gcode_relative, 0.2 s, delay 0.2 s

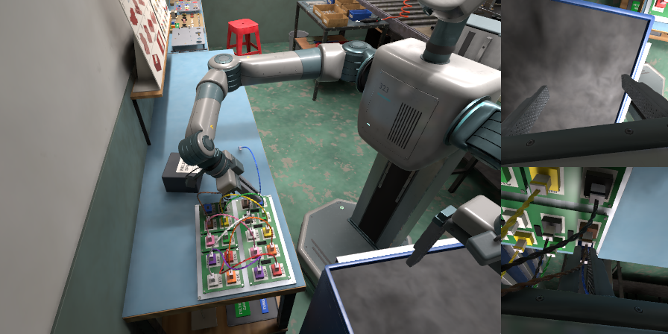R 536 -73 851, -54 19 -82, -32 -95 -1, 13. L 452 400 1063, 0 0 -100, 0 -100 0, 128. Base. Camera 805 403 1509, -33 -63 -70, -88 47 -1

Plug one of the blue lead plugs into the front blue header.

T1 G91 G1 X-0.7 Y-0.6 Z-6.0 A0.0 B-0.2 C0.0 S0.0
